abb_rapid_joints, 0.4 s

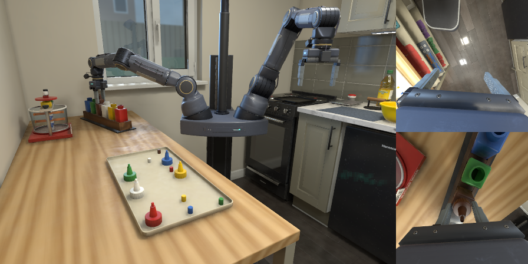R joints 85 46 -66 53 56 86 154, -126 -743 143, 0 0 -100, -96 27 0, 48. L joints 0 10 -1 86 -20 83 1, 430 308 306, 0 0 -100, 0 100 0, 110. Torso joints 581. Base. Camera 1354 -133 395, -96 0 -29, 0 100 0
T_ROB_R: MoveAbsJ [85.0,46.3,-66.5,52.6,56.2,86.2,153.5], vmax, fine, tool0;
T_ROB_R: g_MoveTo 47.7;
T_ROB_L: MoveAbsJ [0.3,10.2,-0.7,86.4,-20.1,83.5,1.3], vmax, fine, tool0;
T_ROB_L: g_MoveTo 110.0;
Set_torso [581.3];
Set_base [0.0,0.0,0.0];

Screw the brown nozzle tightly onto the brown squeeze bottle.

T_ROB_R: MoveAbsJ [86.6,44.4,-60.6,52.2,51.2,84.4,101.6], vmax, fine, tool0;
T_ROB_L: MoveAbsJ [0.4,10.2,-0.7,86.5,-20.1,83.4,1.3], vmax, fine, tool0;
